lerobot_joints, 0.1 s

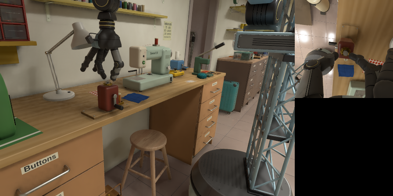R joints -67 60 -44 84 49 55 22, 641 510 165, -1 3 -100, 97 -23 -1, 30, tips 0 -28 175, 30 125 157, 0 25 178, -30 118 163. Torso joints 615. Camera 205 1169 327, 35 -88 -32, -93 -38 3
{"j1.pos": -67.3, "j2.pos": 59.7, "j3.pos": -43.6, "j4.pos": 84.5, "j5.pos": 48.7, "j6.pos": 55.1, "j7.pos": 22.4, "grip.pos": 20, "thumb_x.pos": 0.0, "thumb_y.pos": -28.2, "thumb_z.pos": 175.4, "index_x.pos": 30.3, "index_y.pos": 124.6, "index_z.pos": 157.0, "middle_x.pos": 0.0, "middle_y.pos": 25.3, "middle_z.pos": 177.7, "ring_x.pos": -30.3, "ring_y.pos": 117.9, "ring_z.pos": 162.9, "t1.pos": 615.2}

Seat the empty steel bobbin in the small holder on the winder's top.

{"j1.pos": -68.4, "j2.pos": 59.0, "j3.pos": -43.6, "j4.pos": 85.9, "j5.pos": 48.5, "j6.pos": 54.5, "j7.pos": 23.0, "grip.pos": 20, "thumb_x.pos": 0.0, "thumb_y.pos": -28.3, "thumb_z.pos": 175.4, "index_x.pos": 30.3, "index_y.pos": 124.0, "index_z.pos": 157.4, "middle_x.pos": 0.0, "middle_y.pos": 25.4, "middle_z.pos": 177.6, "ring_x.pos": -30.3, "ring_y.pos": 124.5, "ring_z.pos": 156.4, "t1.pos": 615.1}
